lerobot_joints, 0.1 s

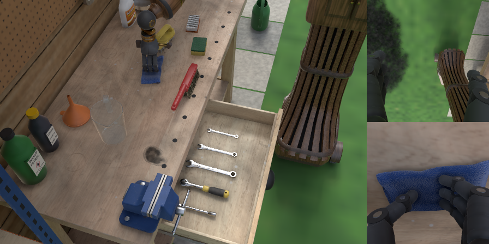R joints -9 77 64 85 -74 -41, 382 -757 181, 5 1 -100, 97 24 5, 34, tips 0 -26 144, 23 26 146, 0 26 146, -23 26 147. L joints -10 141 120 -47 58 -68, 436 371 453, 0 0 -100, 0 -100 0, 126, tips 0 76 145, 23 -74 147, 0 -74 147, -23 -74 147. Torso joints 791. Camera 1517 -175 1350, -58 -23 -78, -32 95 -5
{"right_j1.pos": -9.3, "right_j2.pos": 77.3, "right_j3.pos": 63.7, "right_j4.pos": 84.7, "right_j5.pos": -74.0, "right_j6.pos": -40.8, "right_grip.pos": 27, "right_thumb_x.pos": 0.0, "right_thumb_y.pos": -25.6, "right_thumb_z.pos": 144.1, "right_index_x.pos": 23.0, "right_index_y.pos": 26.1, "right_index_z.pos": 146.2, "right_middle_x.pos": 0.0, "right_middle_y.pos": 25.8, "right_middle_z.pos": 146.3, "right_ring_x.pos": -23.0, "right_ring_y.pos": 26.1, "right_ring_z.pos": 146.7, "left_j1.pos": -9.9, "left_j2.pos": 141.3, "left_j3.pos": 120.3, "left_j4.pos": -46.8, "left_j5.pos": 57.6, "left_j6.pos": -68.0, "left_grip.pos": 100, "left_thumb_x.pos": 0.0, "left_thumb_y.pos": 75.7, "left_thumb_z.pos": 144.9, "left_index_x.pos": 23.0, "left_index_y.pos": -74.1, "left_index_z.pos": 146.5, "left_middle_x.pos": 0.0, "left_middle_y.pos": -74.1, "left_middle_z.pos": 146.5, "left_ring_x.pos": -23.0, "left_ring_y.pos": -74.1, "left_ring_z.pos": 146.5, "t1.pos": 790.6}

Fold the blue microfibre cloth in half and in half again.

{"right_j1.pos": -8.5, "right_j2.pos": 76.5, "right_j3.pos": 63.3, "right_j4.pos": 83.8, "right_j5.pos": -74.4, "right_j6.pos": -41.0, "right_grip.pos": 27, "right_thumb_x.pos": 0.0, "right_thumb_y.pos": -24.6, "right_thumb_z.pos": 145.1, "right_index_x.pos": 23.0, "right_index_y.pos": 23.1, "right_index_z.pos": 146.2, "right_middle_x.pos": 0.0, "right_middle_y.pos": 22.8, "right_middle_z.pos": 146.3, "right_ring_x.pos": -23.0, "right_ring_y.pos": 22.1, "right_ring_z.pos": 146.7, "left_j1.pos": -10.0, "left_j2.pos": 141.8, "left_j3.pos": 120.3, "left_j4.pos": -46.3, "left_j5.pos": 57.3, "left_j6.pos": -68.3, "left_grip.pos": 100, "left_thumb_x.pos": 0.0, "left_thumb_y.pos": 75.8, "left_thumb_z.pos": 144.9, "left_index_x.pos": 23.0, "left_index_y.pos": -74.1, "left_index_z.pos": 146.5, "left_middle_x.pos": 0.0, "left_middle_y.pos": -74.1, "left_middle_z.pos": 146.5, "left_ring_x.pos": -23.0, "left_ring_y.pos": -74.1, "left_ring_z.pos": 146.5, "t1.pos": 790.3}
